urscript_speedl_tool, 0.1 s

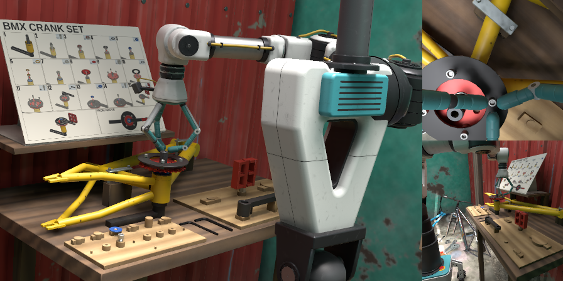R -74 399 1523, 0 100 0, 58 0 81, 12, tips 0 -13 167, 11 6 167, -11 6 167. Base. Camera 531, 2 22 98, 99 -11 0

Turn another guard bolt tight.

speedl(in_tool([0.001, -0.008, -0.036, 0.02, 0.01, -0.57]), a=5)
rq_move(237)
set_thumb([0.000, 0.000, 0.000])
set_index([0.000, 0.000, 0.000])
set_middle([0.000, 0.000, 0.000])
set_base([0.000, 0.000, 0.00])
